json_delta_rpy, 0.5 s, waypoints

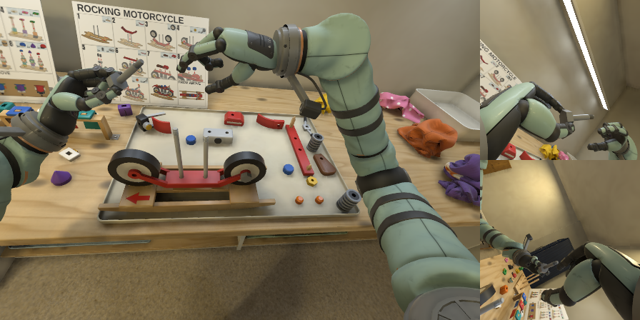R 520 -113 311, 43 60 -67, 0 75 67, 26, tips 12 13 105, 12 66 106, 5 36 62. L 567 2 287, -32 -90 29, -93 23 -29, 10, tips 13 -24 104, 13 -55 105, 6 -38 53. Base. Head -25 31. Camera 238 -38 453, 58 -36 -73, -39 -91 13

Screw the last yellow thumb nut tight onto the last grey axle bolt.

{"right": {"position": {"x": -35.2, "y": -148.4, "z": -119.1}, "rotation": {"roll": -20.5, "pitch": -7.7, "yaw": -10.1}, "thumb": {"thumb_x": 0.1, "thumb_y": -0.3, "thumb_z": 0.0}, "index": {"index_x": 0.0, "index_y": 0.1, "index_z": 0.0}, "middle": {"middle_x": 0.2, "middle_y": 0.0, "middle_z": -0.3}}, "left": {"position": {"x": -0.4, "y": -0.8, "z": 0.3}, "grip": 0.00, "thumb": {"thumb_x": 0.8, "thumb_y": -12.0, "thumb_z": -3.5}, "index": {"index_x": 1.5, "index_y": 12.5, "index_z": -3.8}, "middle": {"middle_x": 0.0, "middle_y": 0.0, "middle_z": -0.1}}, "base": {"forward": 0.0, "left": 0.1, "turn_left": 0.0}, "head": {"pan": 0.1, "tilt": 0.0}}
